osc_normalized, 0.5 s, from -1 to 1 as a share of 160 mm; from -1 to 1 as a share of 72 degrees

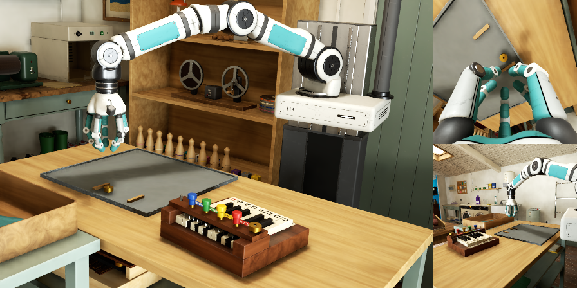R 652 -414 947, 0 0 -100, -15 -99 0, 34, tips 0 -25 147, 24 -8 146, 15 20 146, -15 20 147, -23 -8 147. Base. Camera 1791 503 1358, -86 -43 -26, -46 89 5

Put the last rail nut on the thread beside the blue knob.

[0.000, 0.041, -0.262, 0.001, 0.001, 0.007, 0.57, 0.000, 0.000, 0.000, 0.000, 0.000, 0.000, 0.000, 0.000, 0.000, 0.000, 0.000, 0.000, 0.000, 0.000, 0.000, -0.001, -0.002, 0.000]
